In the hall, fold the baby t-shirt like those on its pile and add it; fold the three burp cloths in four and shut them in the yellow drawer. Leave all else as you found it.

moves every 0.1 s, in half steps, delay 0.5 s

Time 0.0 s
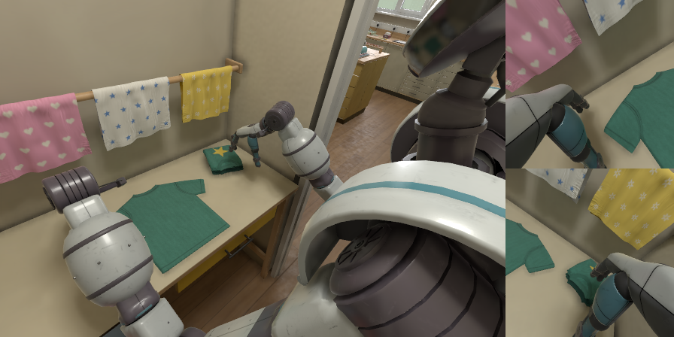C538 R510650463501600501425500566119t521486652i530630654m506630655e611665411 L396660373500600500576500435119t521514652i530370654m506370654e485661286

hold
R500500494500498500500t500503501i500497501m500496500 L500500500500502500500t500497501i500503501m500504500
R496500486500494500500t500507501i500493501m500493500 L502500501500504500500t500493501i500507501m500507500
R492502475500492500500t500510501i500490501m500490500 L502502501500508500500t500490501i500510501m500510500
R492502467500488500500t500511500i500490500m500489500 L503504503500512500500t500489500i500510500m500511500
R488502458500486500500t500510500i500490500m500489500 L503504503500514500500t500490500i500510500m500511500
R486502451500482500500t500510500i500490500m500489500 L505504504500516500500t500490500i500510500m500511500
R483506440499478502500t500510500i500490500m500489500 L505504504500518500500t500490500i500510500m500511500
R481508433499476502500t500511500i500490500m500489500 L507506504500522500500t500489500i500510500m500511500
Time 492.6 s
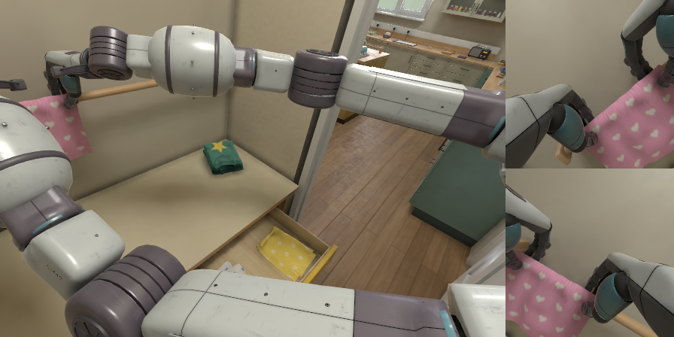C538 R384580410459590515428458556021t522539653i530580655m506580655e541545395 L353581377463591521561541432020t522459654i530418655m506420655e471590287

R502494499 L503496497
R504492499 L506494498
R504492499 L506494498
R503494500m500496499 L503496497
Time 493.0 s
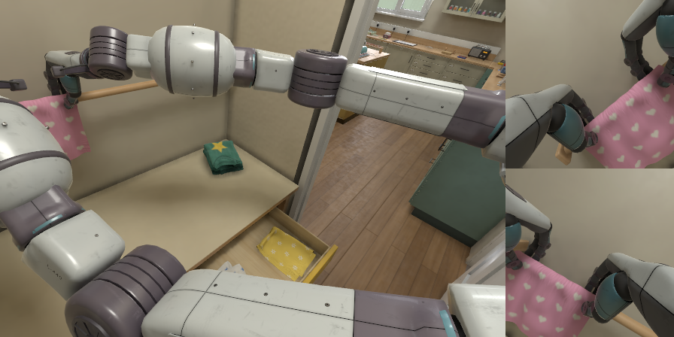C538 R384580410459590515428458556021t522539653i530580655m506580655e541545395 L353581377463591521561541432019t522459654i530418655m506420655e471590287

R501502502500500500500t500508498 L500502500
R500504503 L498504501
R500502503 L498502501
R500500503 L500502500
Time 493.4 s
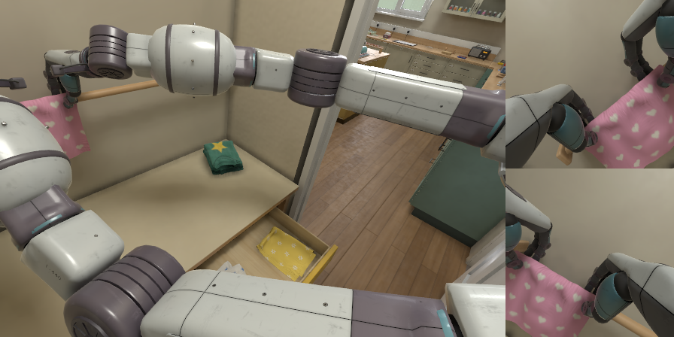C538 R385579409459590515428458556015t522541653i530576654m506578654e542544396 L354579377463590521561541432013t522455653i530421655m506423654e471590287

Ri500498500 L500500500
R498498501 L500500500
R500498500 L500498500
R500498500i500498500m500498500 Lm500501500
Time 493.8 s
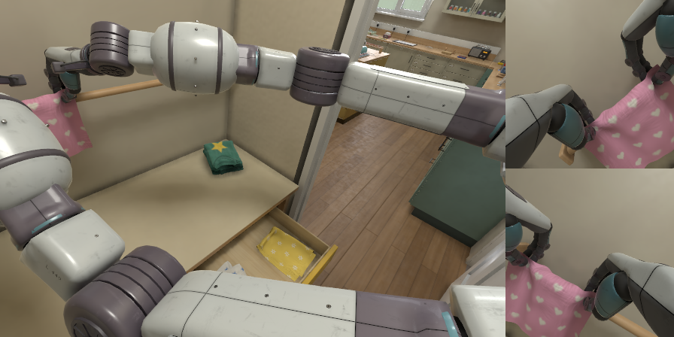C538 R386578409458590515428458556005t523549651i530572653m506576654e542544397 L354578376463591521561541432001t523448651i530426653m506425653e471590287

L500498500
R502498499
Rt500504499 L502498499
Ri500498499
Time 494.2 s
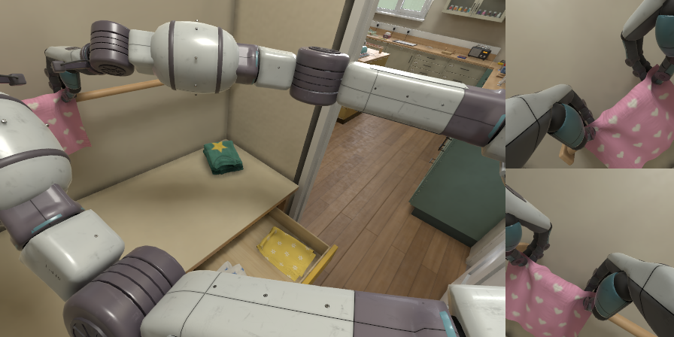C538 R386577409459590515429458556004t523549651i530571653m506576654e542543398 L355578376463591521561540432001t523448651i530426653m506425653e470590287

hold
Rm500499499
hold
hold
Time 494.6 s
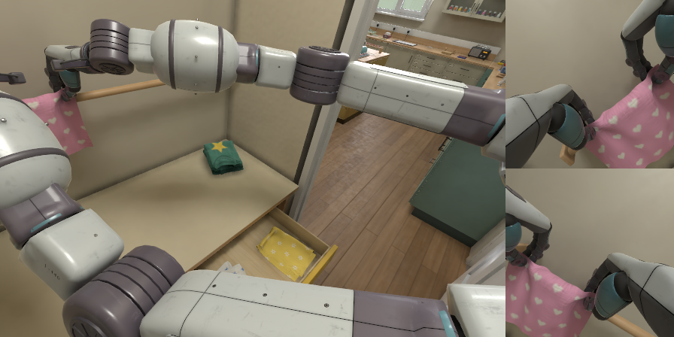C538 R386577409459590515429458556002t523549651i530570653m506574654e543543398 L355577376463591521561540432001t523448651i530427653m506426653e470590287

R500500500t500507498i500495499m500498500 Lt500494498i499505498m500502499
Rt501518493i499488496m500494498 Lt502483493i499512496m500506498
Rt503528487i499481492m500490496 L500500500t503473487i499519492m500509496
R500500500t503530486i499480491m500490496 Lt504473487i500520492m501509496
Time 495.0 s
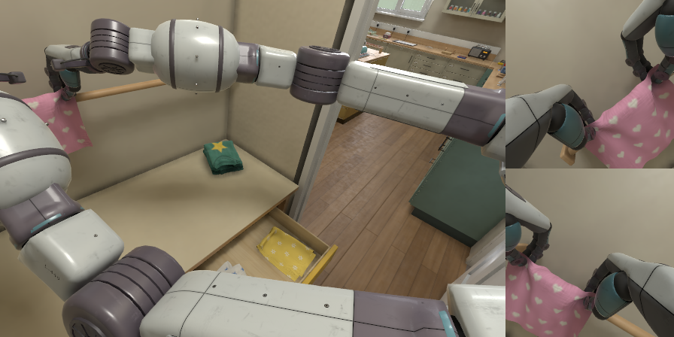C538 R386577409459590515429458556002t523550651i530571653m506574653e543543398 L355577376463591521561540432001t523448651i530427653m506426653e470590287

L500500500t504472487
R502500499i500479491m501490496 L502500499i500521492m501508497
R503498500t504530486 L502498499t503472486i499522491
R503496500i500478490m501489495 L502496499m500509497
